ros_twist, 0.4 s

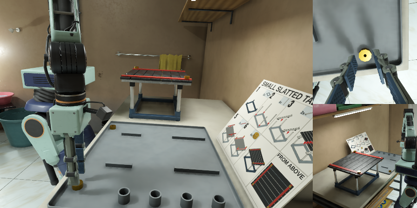R 270 -478 52, 0 0 -100, 11 -99 0, 35. Base. Camera 474 -890 362, -2 96 -28, 100 4 5

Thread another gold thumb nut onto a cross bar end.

twist: {linear: {x: 0.000, y: 0.000, z: -0.051}, angular: {x: 0.00, y: 0.00, z: 0.00}}
gripper: {position: 0.035}
cmd_vel: {linear: {x: 0.000, y: 0.000}, angular: {z: 0.000}}
